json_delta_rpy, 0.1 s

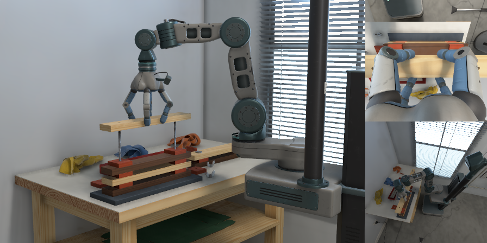R 499 237 1081, 0 0 -100, 77 64 0, 78, tips 0 -48 157, 48 0 157, 0 48 157, -49 0 157. Base. Camera -646 1482 1337, 62 -77 -16, -78 -62 0

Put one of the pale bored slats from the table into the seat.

{"arm": {"position": {"x": -0.2, "y": 0.0, "z": -1.7}, "grip": 0.39}}
